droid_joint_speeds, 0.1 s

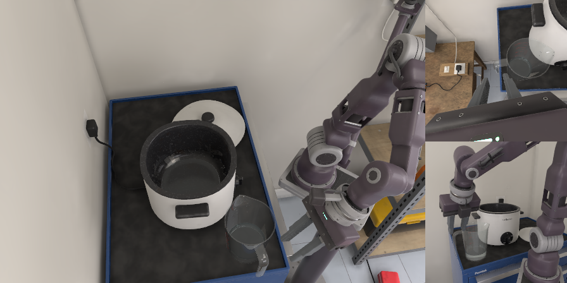R joints -33 -14 89 124 -19 48 79, 45 304 178, 31 39 -87, 81 -58 3, 35. Camera 5 650 932, 36 -50 -79, -81 -59 0

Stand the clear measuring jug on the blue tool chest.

[-0.05, 0.00, -0.05, 0.02, 0.02, -0.03, -0.02, 0.68]
